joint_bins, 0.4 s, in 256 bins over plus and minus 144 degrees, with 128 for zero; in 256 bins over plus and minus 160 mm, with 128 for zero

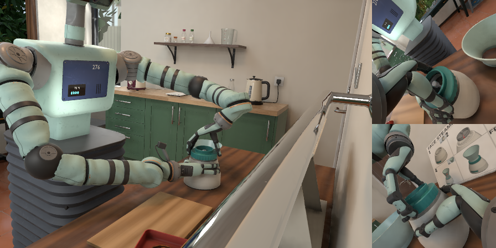R joints 48 16 -65 76 -110 -5 -117, 476 166 72, -16 98 -12, 99 17 -1, 81, tips 14 -12 102, 18 96 100, 4 101 98. L joints 72 43 -62 70 158 -130 -66, 477 176 109, -1 0 -100, 91 41 -1, 81, tips 14 13 102, 19 -90 104, 3 -88 106. Torso joints 250. Base. Camera 919 -658 417, -52 83 -22, 84 54 6

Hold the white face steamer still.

128 128 128 128 128 128 128 255 128 128 128 128 128 128 128 128 128 127 129 129 130 126 131 129 255 127 136 123 128 120 123 128 120 124 128 128 128 128
